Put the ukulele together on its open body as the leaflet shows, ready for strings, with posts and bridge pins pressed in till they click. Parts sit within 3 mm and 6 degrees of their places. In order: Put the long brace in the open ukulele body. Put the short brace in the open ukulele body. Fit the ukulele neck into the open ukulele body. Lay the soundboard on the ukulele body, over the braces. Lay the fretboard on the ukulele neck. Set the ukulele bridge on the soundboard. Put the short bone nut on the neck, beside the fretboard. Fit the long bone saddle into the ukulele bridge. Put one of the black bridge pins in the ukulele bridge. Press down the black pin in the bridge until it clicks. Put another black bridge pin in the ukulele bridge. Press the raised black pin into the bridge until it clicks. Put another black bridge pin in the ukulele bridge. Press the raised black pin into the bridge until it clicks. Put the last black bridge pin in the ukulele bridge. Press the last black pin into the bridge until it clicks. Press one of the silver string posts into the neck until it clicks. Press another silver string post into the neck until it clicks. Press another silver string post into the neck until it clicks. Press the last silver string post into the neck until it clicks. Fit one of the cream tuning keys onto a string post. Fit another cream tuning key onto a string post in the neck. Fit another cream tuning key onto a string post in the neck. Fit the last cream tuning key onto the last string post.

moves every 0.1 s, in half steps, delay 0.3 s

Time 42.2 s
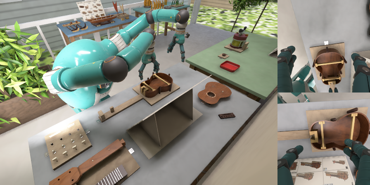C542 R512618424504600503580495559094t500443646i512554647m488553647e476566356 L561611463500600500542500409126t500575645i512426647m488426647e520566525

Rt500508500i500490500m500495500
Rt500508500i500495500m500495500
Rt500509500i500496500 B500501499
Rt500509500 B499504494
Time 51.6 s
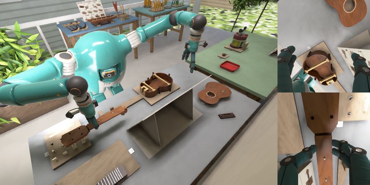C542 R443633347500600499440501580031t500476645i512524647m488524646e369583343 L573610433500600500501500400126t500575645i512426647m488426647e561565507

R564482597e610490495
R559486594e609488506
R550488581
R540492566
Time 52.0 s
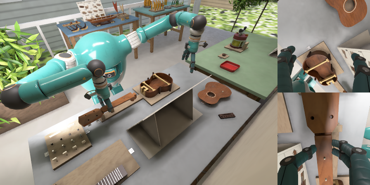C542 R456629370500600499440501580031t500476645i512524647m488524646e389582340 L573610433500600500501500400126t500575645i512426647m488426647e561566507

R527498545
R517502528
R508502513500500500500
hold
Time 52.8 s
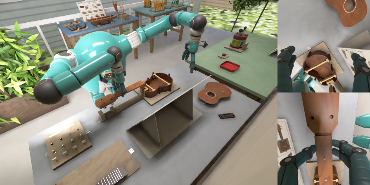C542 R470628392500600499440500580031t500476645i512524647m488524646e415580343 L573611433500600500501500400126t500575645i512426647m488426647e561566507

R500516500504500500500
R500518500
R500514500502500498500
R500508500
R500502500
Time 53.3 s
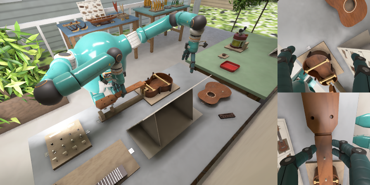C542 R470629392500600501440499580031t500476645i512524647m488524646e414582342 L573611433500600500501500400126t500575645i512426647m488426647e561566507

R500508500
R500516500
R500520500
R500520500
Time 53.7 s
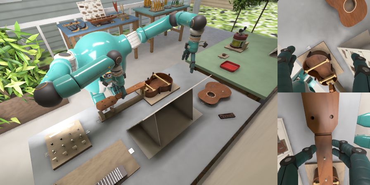C542 R470632392501600501440499580031t500476645i512524647m488524646e414583342 L573611433500600500501500400126t500575645i512426647m488426647e561566507

R500518500
R500518500
R500520500
R500520502
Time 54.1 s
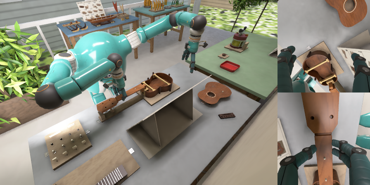C542 R470636392501600501440499580031t500476645i512524647m488524646e414586342 L573611433500600500501500400126t500575645i512426647m488426647e561566507

R502518502
R502516502
R500510502
hold
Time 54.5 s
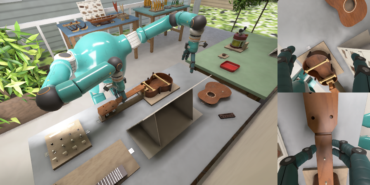C542 R469640391501600502440499580031t500476645i512524647m488524646e413588341 L573611433500600500501500400126t500575645i512426647m488426647e561566507

R500500500
hold
hold
R500500500t500513496i500488497m500489497
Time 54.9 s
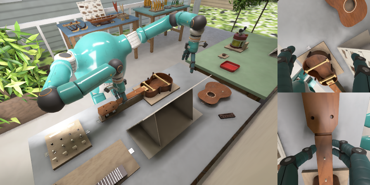C542 R470642392501600501440499580031t500476645i512524647m488525646e414590341 L573611433500600500501500400126t500575645i512426647m488426647e561566507

Rt500499500i500499500m500499500
Rt500499500i500501500m500501500
Rt500498500i500503500m500503500
Rt500498500i500504500m500504500
Rt500494500i500507500m500506500
Rt500494500i500505500
Rm500503500
hold
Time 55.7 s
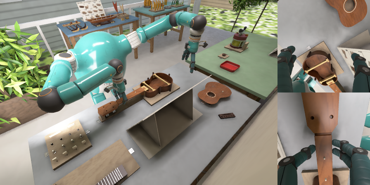C542 R470642392501600501440499580038t500473645i512527647m488528647e414590341 L573611433500600500501500400126t500575645i512426647m488426647e561566507

hold
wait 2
R500488500e498486500
R500474500
R500460500
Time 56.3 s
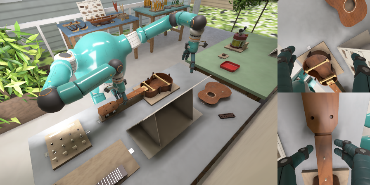C542 R470642392501600501440499580048t500467645i512532647m488532647e413590341 L573611433500600500501500400126t500575645i512426647m488426647e561566507

R500448500
R500432500
R500422500
R500428500
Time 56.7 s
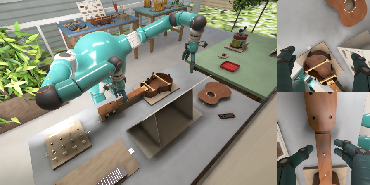C542 R470637392501600501440499580048t500467645i512532647m488532647e413586342 L573611433500600500501500400126t500575645i512426647m488426647e561566507

R500442500
R500468500
R500492500e496490500
hold
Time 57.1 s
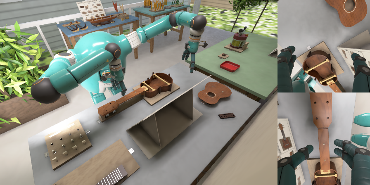C542 R469622392501600501440500580048t500467645i512532647m488532647e413578343 L573611433500600500501500400126t500575645i512426647m488426647e561566507

hold
hold
B500501500
B500506501
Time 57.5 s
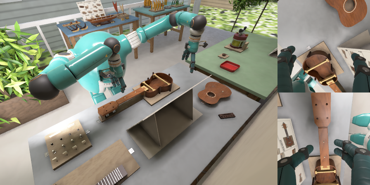C542 R469618392501600502440499580048t500467645i512532647m488532647e413575344 L573611433500600500501500400126t500575645i512426647m488426647e561566507

B500513501
B500520501
B500526501
B500530502
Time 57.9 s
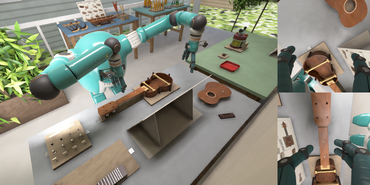C542 R470618392501600502440499580048t500467645i512532647m488532647e414575344 L574610434500600500501500400126t500575645i512426647m488426647e562566507

B500532502
B500533502
B500533502
B500530502
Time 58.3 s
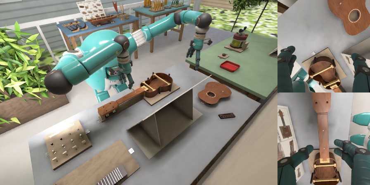C542 R481618400501600502440499580048t500467645i512532647m488532647e423575350 L584611442500600500501500400126t500575645i512426647m488426647e571566514

B500527502
B500522502
B500516501
B500510500
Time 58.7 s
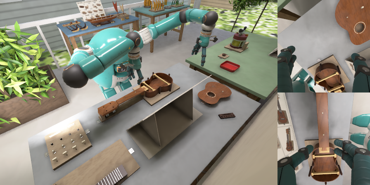C542 R493618409501600501439499579048t500467645i512532647m488532647e435575359 L596611452500600499502499400126t500575645i512426647m488426647e582566524

hold
hold
hold
hold
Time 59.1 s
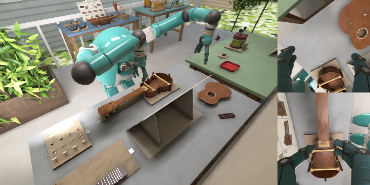C542 R498618413501600501439499579048t500467645i512532647m488532647e442575363 L601611456500600499502499400126t500575645i512426647m488426647e588566529

hold
hold
hold
L499486494500504500500
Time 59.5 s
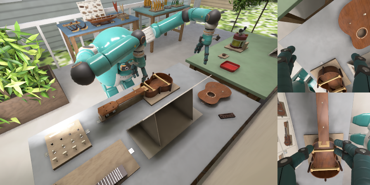C542 R497618412501600502439499579048t500467645i512532647m488532647e442575363 L600611455500600500502500400126t500575645i512426647m488426647e588566529

L501474488500512500500
L502476482498528500500
L503488475498544502500
L504498467498554502500
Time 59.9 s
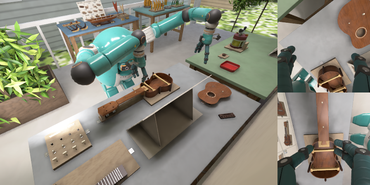C542 R498618412501600501439499579048t500467645i512532647m488532647e442575363 L600609455500600500500500400126t500575645i512426647m488426647e588565528

L504504461498560500500
L503512457498562500500
L505516455496564500500e503496459
L505520453496564500500
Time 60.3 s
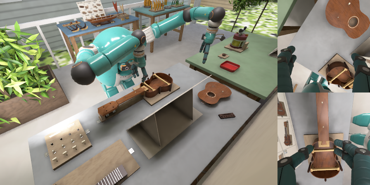C542 R498618412501600501439499579048t500467645i512532647m488532647e442575363 L601606449498600499465498406126t500575645i512426647m488426647e589564523

L504524451496562500500
L504530449496562500500
L506530447494564501500
L506532449496564500500
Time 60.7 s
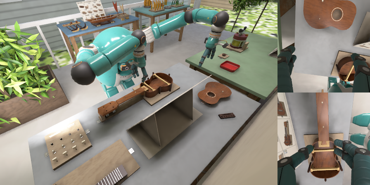C542 R498618412501600501439499579048t500467645i512532647m488532647e442575363 L602610438497600498426496433126t500575645i512426647m488426647e589564514

L504532449496562498500e499510456
L504534447494562499500e499512454
L504536449494564501500e499518454
L504538451494564501500e499524454
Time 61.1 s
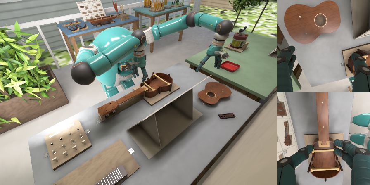C542 R498618412501600501439499579048t500467645i512532647m488532647e442575363 L603617427495600497403495476126t500575645i512426647m488426647e590567503

L504538451494562499500e495520456
L505540455494562497500e495520458
L503540459494562499500
L504544461494560499500
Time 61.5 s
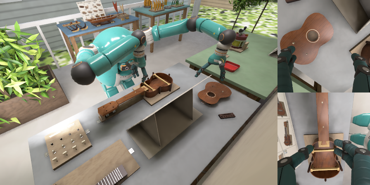C542 R498618412501600501439499579048t500467645i512532647m488532647e442575363 L604625416493600496403495523126t500575645i512426647m488426647e590571492

L504546463494556499500
L503544471494546499500
L502540480496534498500
L503534488498520498500
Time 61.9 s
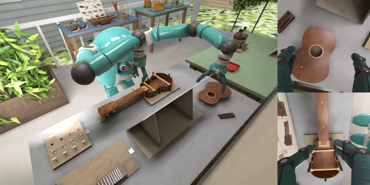C542 R498618412501600501439499579048t500467645i512532647m488532647e442575363 L605635407492600495424497565126t500575645i512426647m488426647e589576483

L501528494498510498500
L500516498
hold
hold
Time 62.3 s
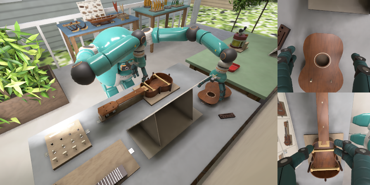C542 R498618412501600501439499579048t500467645i512532647m488532647e442575363 L605643402492599494440500580126t500575645i512426647m488426647e588582478

L500512500
L500526500
L500530500
L500526500
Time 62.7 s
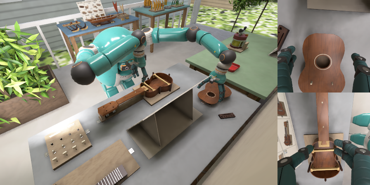C542 R498618412501600501439499579048t500467645i512532647m488532647e442575363 L605644402492599494441500580126t500575645i512426647m488426647e588583478

L500522500
L500518500
L500510500
hold
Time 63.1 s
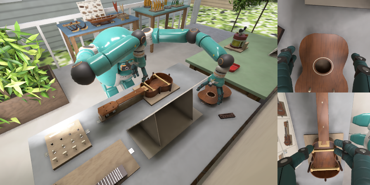C542 R498618412501600501439499579048t500467645i512532647m488532647e442575363 L605651402492599494440500580126t500575645i512426647m488426647e589585478

L500500500t500496500i500504500m500504500
Lt500495500i500505500m500505500
Lt500495500i500505500m500505500
Lt500496500i500504500m500504500
Lt500496500i500504500m500504500
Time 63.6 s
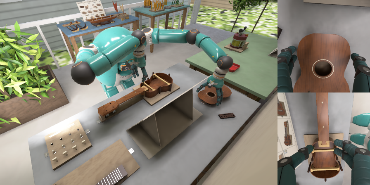C542 R498618412501600501439499579048t500467645i512532647m488532647e442575363 L605652402492599494441500580126t500573646i512429647m488429647e589586478

Lt500501500i500502500m500499500
Lt500495502i500504501m500504501
Lt500488504i500508503m500509503
Lt500482504i500512503m500514503
Li500512503
Lt500483503i500513502
hold
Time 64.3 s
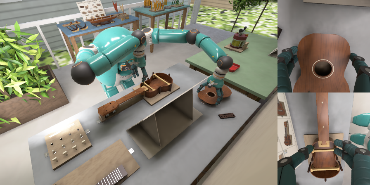C542 R498618412501600501439499579048t500467645i512532647m488532647e442575363 L605652402492599494440500580118t500568646i512433647m488433647e589586478

hold
R498484496500502500500 L493486511
R492466487500504500500 L483470526
R482456468500514500500 L469454548
R470454447498524500500 L453446564
R459460426498530500500e425482495 L434444570502500500500e511454579
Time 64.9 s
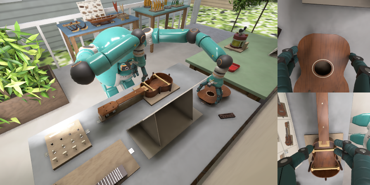C542 R497615412501600501440499580048t500467645i512532647m488532647e442574364 L604650404492599494440500580117t500568646i512434647m488434647e589586479

R454470413498532500500e407474499 L418452572e504460572
R451482409498532500500e410482502 L403462564502500500500e501470562
R456494414498532500500e422498503 L393470553502500500500e499476542
R464512432498528502500 L386482539e496480519
